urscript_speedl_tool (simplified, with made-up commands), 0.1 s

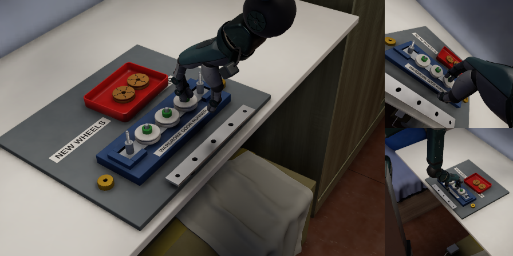R -8 556 728, -4 100 0, -78 -3 62, 41, tips 15 19 124, 23 75 126, 6 74 125. Base. Camera 639, -2 65 76, 100 3 0

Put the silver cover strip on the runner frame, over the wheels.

speedl(in_tool([0.029, -0.067, 0.009, -0.03, 0.06, -0.03]), a=5)
rq_move(156)
set_thumb([0.000, 0.022, 0.000])
set_index([0.000, -0.011, 0.001])
set_middle([0.000, -0.013, 0.001])
set_base([0.000, 0.000, 0.00])
